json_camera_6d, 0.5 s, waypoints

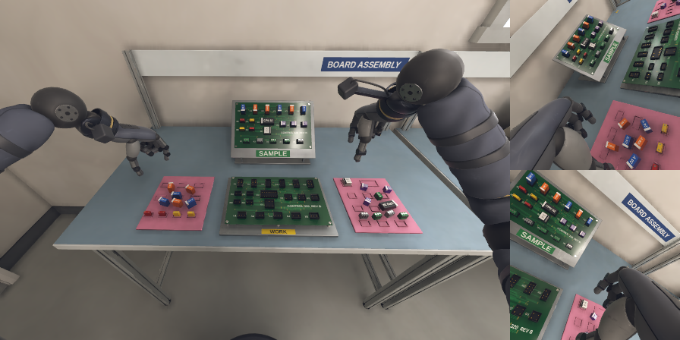R 257 -62 486, 0 74 67, 17 -66 73, 45, tips 15 4 124, 15 84 126, 6 43 75, -10 40 66, -21 39 60. L -287 -20 537, 0 74 67, -61 53 -59, 46, tips 15 -3 125, 15 -85 126, 6 -44 75, -10 -40 66, -21 -39 60. Base. Camera 517, 0 -74 -67
{"right": {"position": [0.257, -0.062, 0.486], "rotation": [-0.986, -0.110, 0.127, 0.168, -0.663, 0.730], "gripper": 0.045, "thumb": [0.015, 0.004, 0.124], "index": [0.015, 0.084, 0.126], "middle": [0.006, 0.043, 0.075], "ring": [-0.010, 0.040, 0.066], "little": [-0.021, 0.039, 0.060]}, "left": {"position": [-0.287, -0.020, 0.537], "rotation": [0.795, 0.408, -0.449, -0.606, 0.532, -0.591], "gripper": 0.046, "thumb": [0.015, -0.003, 0.125], "index": [0.015, -0.085, 0.126], "middle": [0.006, -0.044, 0.075], "ring": [-0.010, -0.040, 0.066], "little": [-0.021, -0.039, 0.060]}, "base": [0.000, 0.000, 0.000]}

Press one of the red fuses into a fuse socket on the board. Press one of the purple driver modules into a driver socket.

{"right": {"position": [0.295, -0.045, 0.524], "rotation": [-0.970, -0.161, 0.184, 0.244, -0.650, 0.720], "gripper": 0.018, "thumb": [0.015, 0.024, 0.124], "index": [0.015, 0.068, 0.126], "middle": [0.006, 0.044, 0.075], "ring": [-0.010, 0.040, 0.066], "little": [-0.021, 0.039, 0.060]}, "left": {"position": [-0.301, 0.010, 0.541], "rotation": [0.886, 0.312, -0.342, -0.463, 0.593, -0.659], "gripper": 0.018, "thumb": [0.015, -0.023, 0.125], "index": [0.015, -0.067, 0.126], "middle": [0.006, -0.044, 0.075], "ring": [-0.010, -0.040, 0.067], "little": [-0.021, -0.039, 0.060]}, "base": [0.000, 0.000, 0.000]}
